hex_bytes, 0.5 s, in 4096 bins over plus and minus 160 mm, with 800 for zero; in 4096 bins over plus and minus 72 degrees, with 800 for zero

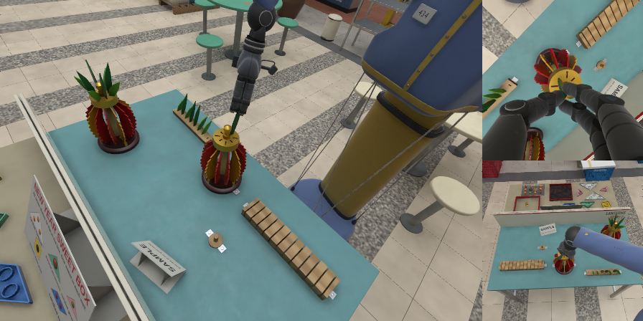R 52 472 630, -12 96 -24, -5 -25 -97, 0, tips 0 -8 175, 15 8 177, -15 4 176. Base. Camera 813, 10 76 65, 99 -13 0

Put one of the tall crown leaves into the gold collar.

8037FD8408128017FDFFF800800800800800800800800800800800800
